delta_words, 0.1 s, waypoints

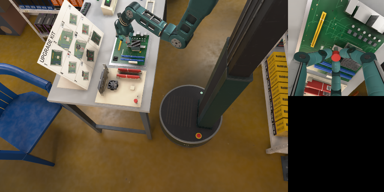R -177 903 772, 1 100 0, 98 -1 -21, 18, tips 0 -18 152, 15 9 152, -15 8 152. Base. Camera 968, -8 91 41, 100 9 0

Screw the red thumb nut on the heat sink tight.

R right 1 away 1 ccw 38 close 1t500500500i499499499m500500500 B500500500
